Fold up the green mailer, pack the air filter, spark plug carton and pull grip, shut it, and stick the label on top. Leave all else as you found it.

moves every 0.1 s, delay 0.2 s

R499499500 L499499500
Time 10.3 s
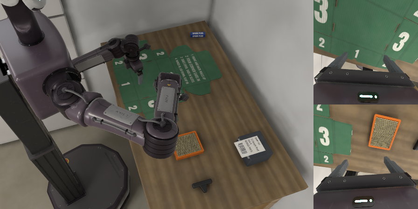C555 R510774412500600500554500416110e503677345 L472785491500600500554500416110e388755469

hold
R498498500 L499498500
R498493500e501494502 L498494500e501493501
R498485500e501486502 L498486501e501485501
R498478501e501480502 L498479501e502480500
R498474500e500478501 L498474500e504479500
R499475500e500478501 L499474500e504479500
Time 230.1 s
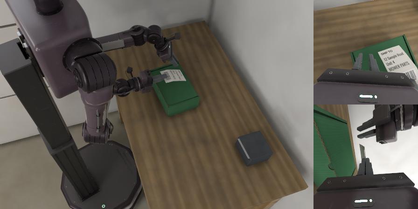C555 R512766474592507538507400503000e446732380 L525773501551586499499500400019e410731481

R503529502498500506500 L512511473500493506500
R502528502498500507500 L512511473500493507500
R501525501497500508500 L512510472500493507500
R500521501497499508500 L511511474500494506500
R500512500498500505500 L506514484e516494503
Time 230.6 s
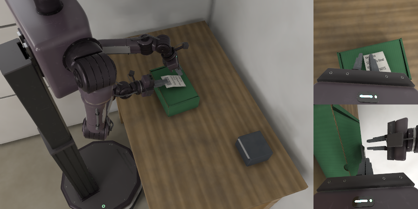C555 R514777476591516537515401506000e446732384 L531778490542591504509500400019e417729484

R499503499 L501517494500499501500
L498516500
R498499500500499500514 L498511500
L497508500
R498500500500500500500
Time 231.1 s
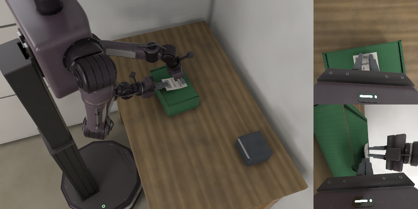C555 R514783476590524536523403509000e446732385 L534785483537593506514500401019e424726484

hold
hold
hold
hold
hold
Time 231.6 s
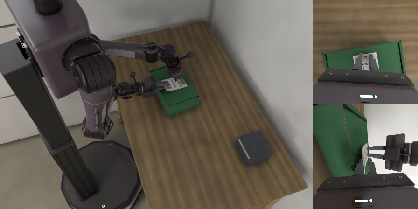C555 R514783476590524536522403509013e446732385 L534785483538592506514500401019e424726484

hold
R482499494
R465497487 L497507500
R456493482 L496500500
R458489483 L493493499
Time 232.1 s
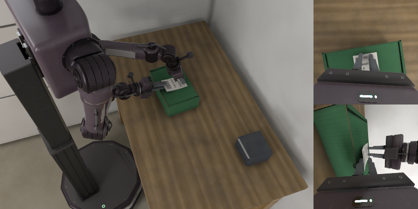C555 R509783474590525537523403509014e445732384 L534785483538593506514500401019e424726484

R473492489 L482493493
R490496496 L471498488
L477508492
L491513498
L499510499
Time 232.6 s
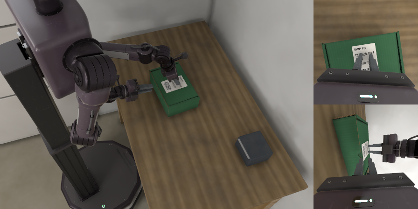C555 R495779468590525537523403509014e436729377 L526784480537593506514500401019e417729484

R501501500 L499508499
hold
R498499498 L499507499
R486492494e488495492 L498500499
R477486490e481492487 L495494497
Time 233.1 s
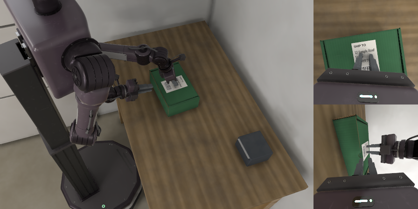C555 R495780468590524537523403509014e437729378 L525785480538593506514500401019e415729485

R482489492e487494491 L482493492
R491495496 L470497488
L477507491
L492513497
L500510500
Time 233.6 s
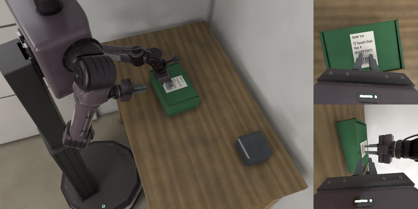C555 R488775465590525537523403509014e431727373 L517785476537593506514500401019e408731485

R502501500 L500508500
hold
hold
hold
hold
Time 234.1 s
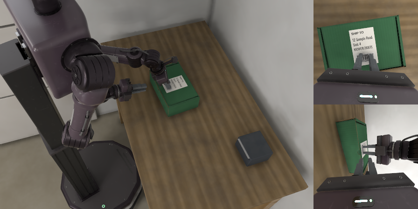C555 R488776465590524537523403509014e431727374 L516786476537593506514500401019e407731485

hold
R502500499
hold
hold
hold
hold
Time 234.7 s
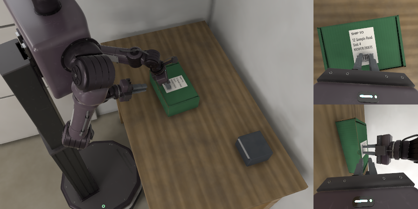C555 R488776465590524537523403509014e431727374 L516786476537593506514500401019e407731485

R500497500500500500516 L499492501
R499494500500500500533 L497477505500501499520
R498492499 L490469517500504495500
R497492498500500500540 L480474528500507493540
R495492498500500500533 L475477535500509491500
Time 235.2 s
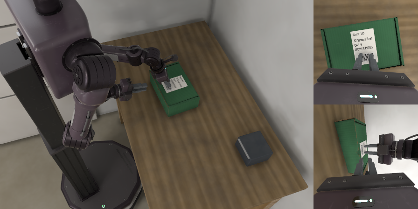C555 R489775465590525537523403509016e431727373 L516781477538592506514500401019e405731486

R496492499500500500535 L474479537500509490540
R498493499 L475480538500509491540
R500493499e495497498 L478482535500508492533
Re495497498 L486490521501505495500
hold
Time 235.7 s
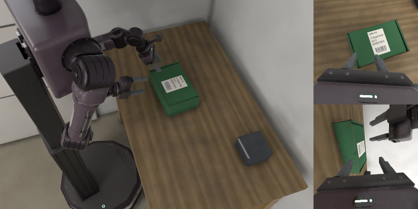C555 R487770465590525537523403509080e431726371 L503769496552585498498499400061e390732473

R499500499
L499500500
hold
hold
R498499499
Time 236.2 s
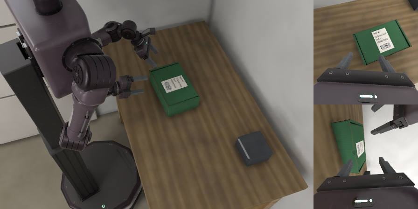C555 R487769465590525537523403509080e429726371 L500766502556583497493500400080e390731466

hold
hold
R499500499
hold
hold
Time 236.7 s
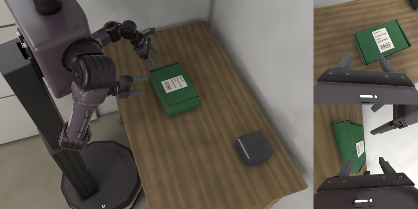C555 R487769465590525537523403509080e429725371 L500766502556583497494500400080e390731466

hold
hold
hold
hold
hold
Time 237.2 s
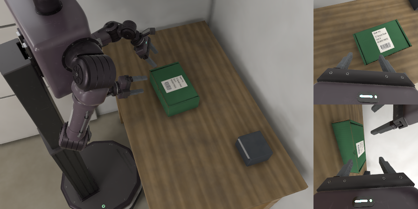C555 R487769465590525537523403509080e429725371 L500766502556583497494500400080e390731466

hold
hold
hold
hold
hold
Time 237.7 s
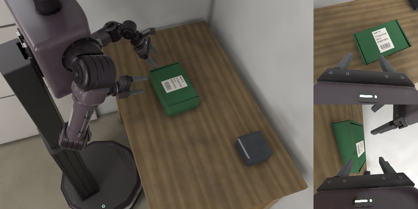C555 R487769465590525537523403509080e429725371 L500766502556583497494500400080e390731466

hold
hold
hold
hold
hold
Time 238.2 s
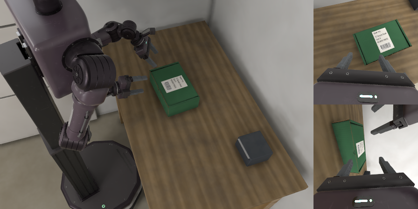C555 R487769465590525537523403509080e429725371 L500766502556583497494500400080e390731466

hold
hold
hold
hold
hold
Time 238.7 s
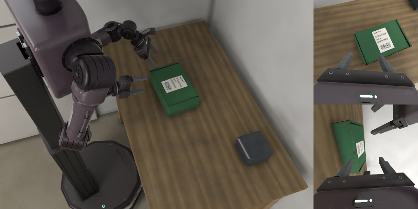C555 R487769465590525537523403509080e429725371 L500766502556583497494500400080e390731466

done
